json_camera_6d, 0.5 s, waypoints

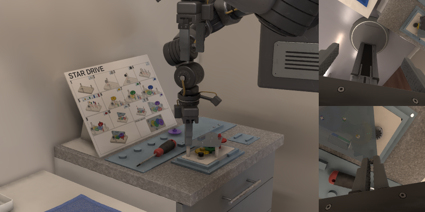R 91 107 1469, 1 96 29, 5 28 -96, 7. L 81 -133 1140, 0 96 29, 37 -27 89, 110. Camera 593, 0 -96 -29
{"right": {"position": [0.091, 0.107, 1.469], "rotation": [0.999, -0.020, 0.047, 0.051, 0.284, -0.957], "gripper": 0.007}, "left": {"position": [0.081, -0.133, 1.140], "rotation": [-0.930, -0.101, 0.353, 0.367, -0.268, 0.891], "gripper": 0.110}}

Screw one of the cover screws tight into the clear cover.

{"right": {"position": [0.091, 0.107, 1.469], "rotation": [0.950, -0.094, 0.298, 0.313, 0.269, -0.911], "gripper": 0.022}, "left": {"position": [0.081, -0.133, 1.140], "rotation": [-0.930, -0.101, 0.352, 0.366, -0.268, 0.891], "gripper": 0.110}}
